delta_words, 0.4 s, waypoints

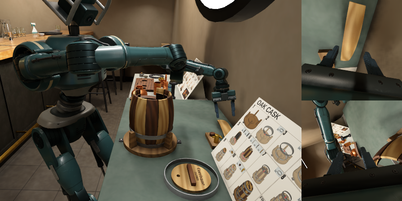R 132 224 884, 21 54 82, -13 84 -52, 46. L 398 442 979, 18 94 -28, 97 -21 -11, 66. Base. Camera 531, 1 36 93, 100 -4 0

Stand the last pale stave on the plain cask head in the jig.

R down 1 tipaway 0 L right 5 down 67 near 21 tipaway 0 B500500500
